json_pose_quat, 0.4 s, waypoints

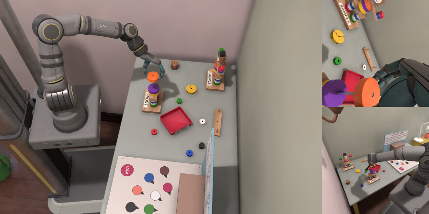R 427 134 960, -8 -40 -91, 98 -20 0, 47, tips 12 10 105, 18 70 105, 4 69 105. Base. Camera 399 -717 1961, 4 56 -83, 100 -8 -1
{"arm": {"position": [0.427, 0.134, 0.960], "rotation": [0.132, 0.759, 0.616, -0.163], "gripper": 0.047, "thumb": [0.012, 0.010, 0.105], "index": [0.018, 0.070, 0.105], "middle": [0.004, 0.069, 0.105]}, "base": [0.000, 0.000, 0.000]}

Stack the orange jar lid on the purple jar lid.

{"arm": {"position": [0.427, 0.134, 0.949], "rotation": [0.138, 0.758, 0.615, -0.168], "gripper": 0.033, "thumb": [0.012, 0.017, 0.104], "index": [0.018, 0.066, 0.105], "middle": [0.003, 0.066, 0.105]}, "base": [0.000, 0.001, 0.000]}
